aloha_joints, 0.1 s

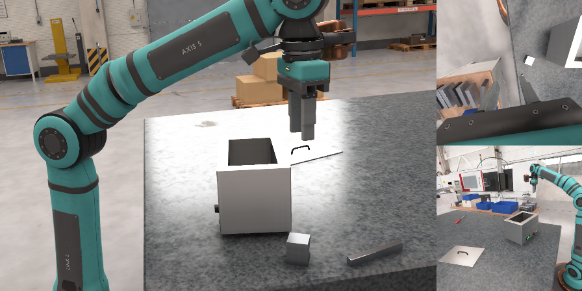R joints 32 0 67 0 113 -32, 519 -284 338, 0 0 -100, 0 100 0, 43. Camera 231 -965 556, 19 93 -31, 97 -22 -6
[0.555, 0.007, 1.165, 0.000, 1.969, -0.556, 0.39]

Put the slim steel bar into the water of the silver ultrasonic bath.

[0.497, 0.016, 1.244, 0.007, 1.866, -0.531, 0.38]
